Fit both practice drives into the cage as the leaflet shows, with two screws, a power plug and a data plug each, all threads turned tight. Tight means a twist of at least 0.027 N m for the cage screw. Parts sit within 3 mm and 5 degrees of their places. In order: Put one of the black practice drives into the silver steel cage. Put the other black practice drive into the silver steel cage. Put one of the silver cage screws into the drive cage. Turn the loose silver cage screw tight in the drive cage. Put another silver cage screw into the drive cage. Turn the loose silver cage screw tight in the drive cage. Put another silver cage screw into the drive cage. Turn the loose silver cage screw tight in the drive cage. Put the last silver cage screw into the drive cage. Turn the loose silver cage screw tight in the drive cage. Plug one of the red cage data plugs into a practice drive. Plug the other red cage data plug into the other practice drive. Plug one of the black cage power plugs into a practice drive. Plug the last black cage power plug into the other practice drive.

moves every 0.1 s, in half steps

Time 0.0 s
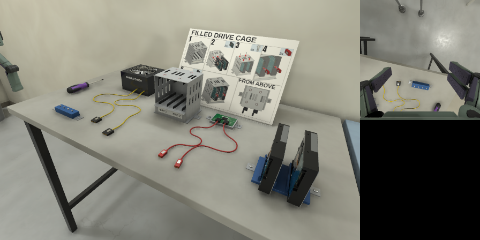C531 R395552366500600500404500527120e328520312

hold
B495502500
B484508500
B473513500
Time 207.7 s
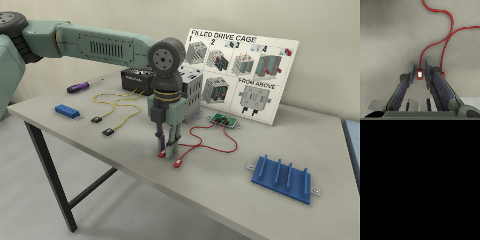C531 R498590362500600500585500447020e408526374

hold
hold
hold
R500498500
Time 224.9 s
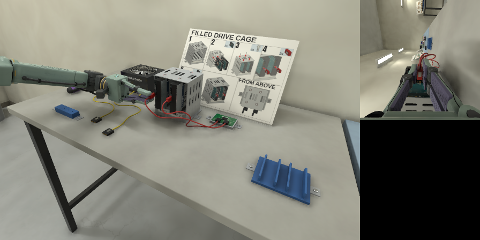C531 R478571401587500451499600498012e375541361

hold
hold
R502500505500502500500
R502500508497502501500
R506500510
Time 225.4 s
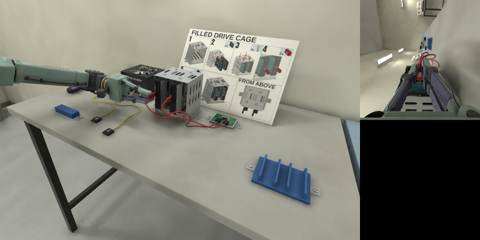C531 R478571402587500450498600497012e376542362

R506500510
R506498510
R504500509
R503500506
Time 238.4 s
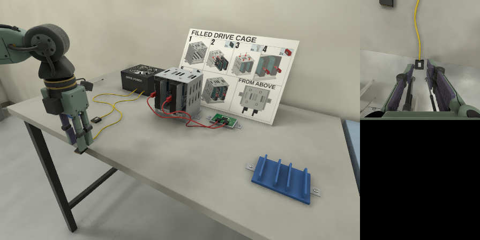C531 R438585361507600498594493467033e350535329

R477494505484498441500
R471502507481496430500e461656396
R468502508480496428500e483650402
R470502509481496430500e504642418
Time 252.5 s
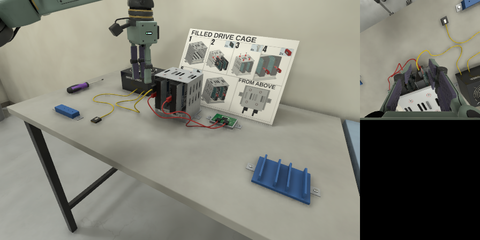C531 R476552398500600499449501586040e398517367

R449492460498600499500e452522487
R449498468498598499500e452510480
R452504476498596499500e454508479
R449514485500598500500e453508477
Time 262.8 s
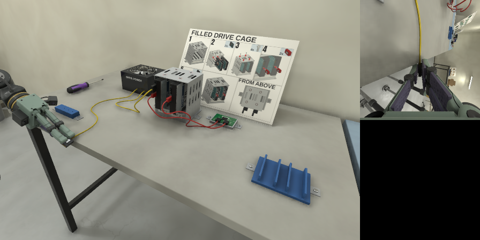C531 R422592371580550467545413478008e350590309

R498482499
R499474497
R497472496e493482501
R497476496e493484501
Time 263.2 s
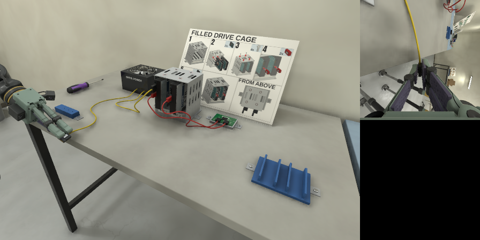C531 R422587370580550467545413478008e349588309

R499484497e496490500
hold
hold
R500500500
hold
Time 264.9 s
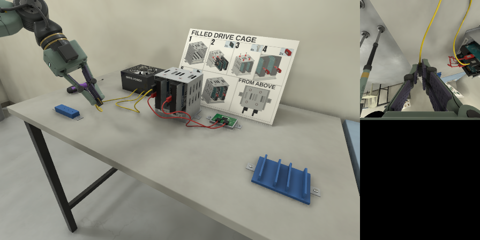C531 R449561378555580476559483579008e351529327

R569478515465434535500e541482566
R569482511473428533500e542472553
R569488508480422532500e539472544
R566494509486420529500e540476543
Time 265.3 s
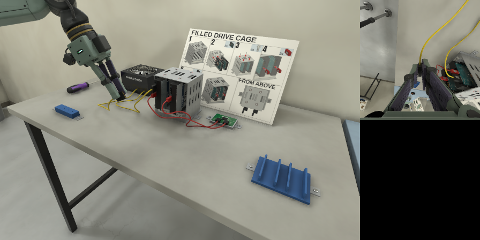C531 R463558380545588487512509599008e360523339

R566496509491416529500e549480552
R562498507493416530500e561478559
R563496505493416530500e577478567
R562498507492418527500e590484572
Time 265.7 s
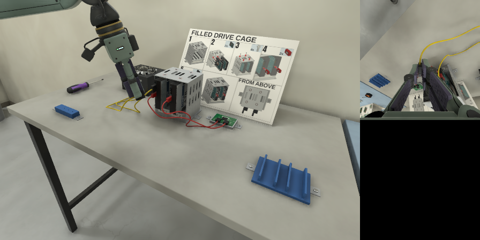C531 R476558382527596504453510587008e373519351

R561498509492420527500e603490575
R559500509493426526500e608490566
R555502516495438522500e600488550
R545508527497458514500e581504540
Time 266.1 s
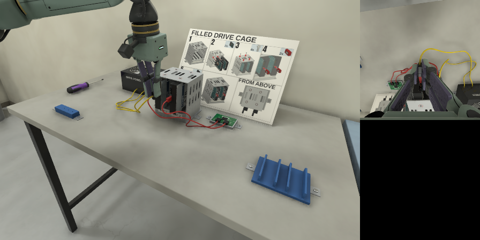C531 R488558384508599507417502555008e394516365

R534514534498476508500e558516532
R530518541
R523514538
R517508528
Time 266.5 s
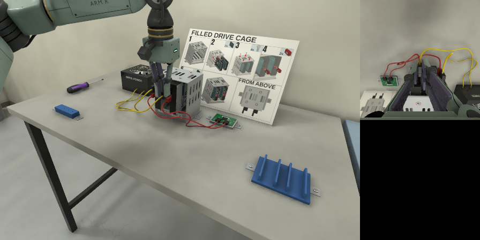C531 R494561392504600507413501549008e404519370

R509502516
hold
hold
hold
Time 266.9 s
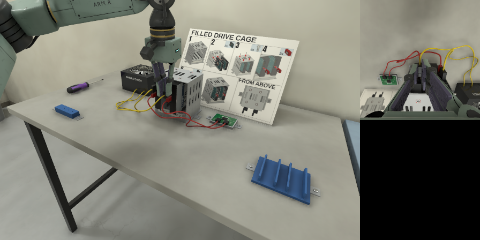C531 R495561393505600507413501549008e405520371

hold
hold
R503500504
R504500509
R506502510
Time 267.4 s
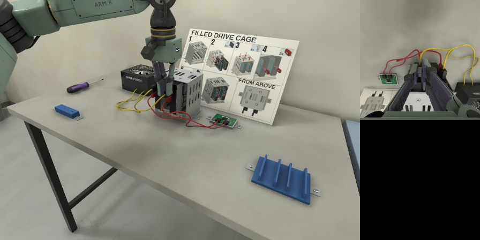C531 R495561395505600507413501549008e406520371

R506502510
R508500511
R507498513
R506500510
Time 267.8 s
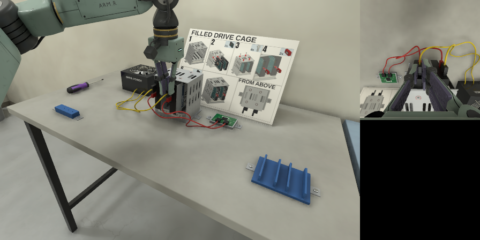C531 R497561397505600507413501549008e408520372

R504500509
hold
hold
R501500503
R498500499
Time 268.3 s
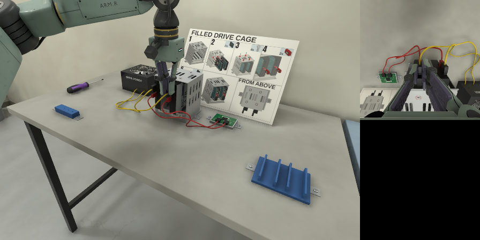C531 R497561397505600506413501549008e408521372

R497500496
R497500494
R497500494
hold
hold
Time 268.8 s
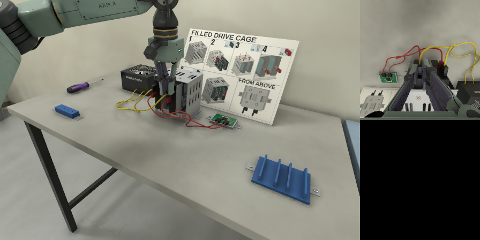C531 R496561396505600507413501549008e408521372

R499500497
R500500500
R503500504
R503500506
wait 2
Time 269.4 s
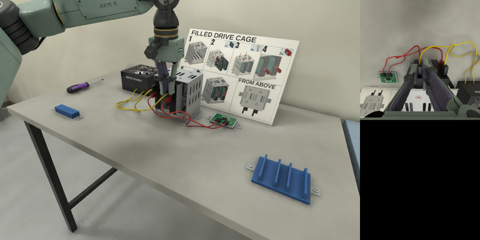C531 R497561397505600507413501549008e408521372

R501500503503500499510
hold
hold
hold
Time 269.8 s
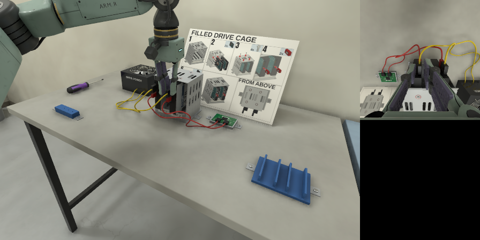C531 R497561397505600508413500549019e408521372

hold
hold
R500490500500500500518e502490496
R501476498e504482493
R498458492
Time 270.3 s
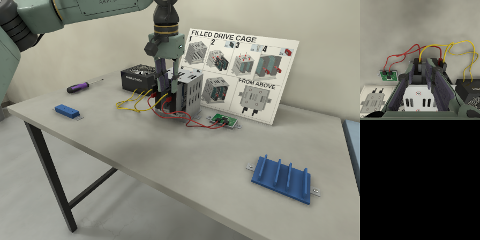C531 R497558397505600508413500549030e408519371

R490446481
R473440458
R462436436e464466474
R454434422e457462467
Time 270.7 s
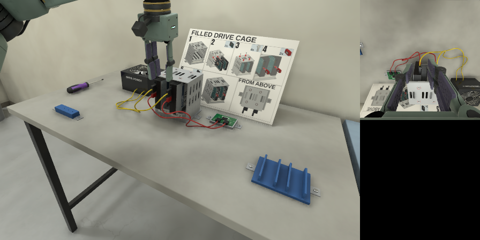C531 R491545387505599509413501549037e404513367

R456438423e461466467
R459444429e466474470
R467452441497500501500e477478476
R477464455
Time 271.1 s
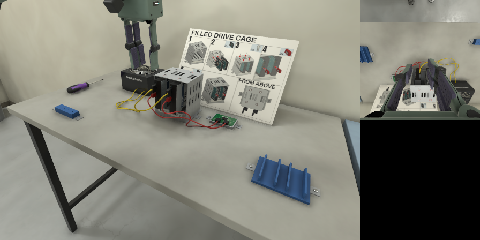C531 R483534373506599509413501549037e397507361

R485480473
R492492489
hold
hold
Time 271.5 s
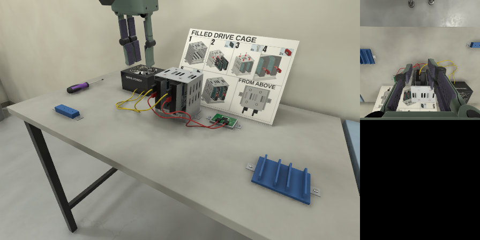C531 R482532371505600508413501549037e395506360

hold
hold
hold
hold
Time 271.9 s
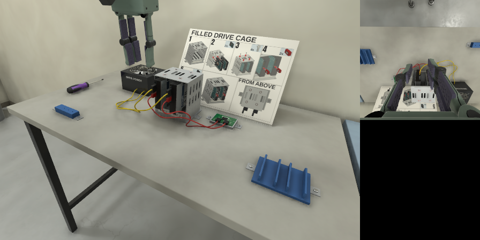C531 R482532371505600508413501549036e396506360

hold
hold
hold
hold
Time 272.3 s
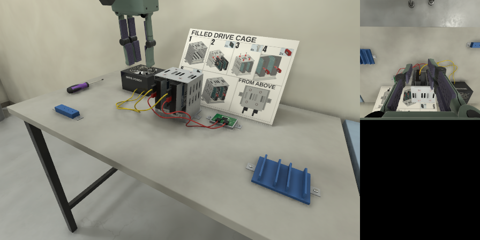C531 R482532371505600508413501549036e396506360

done
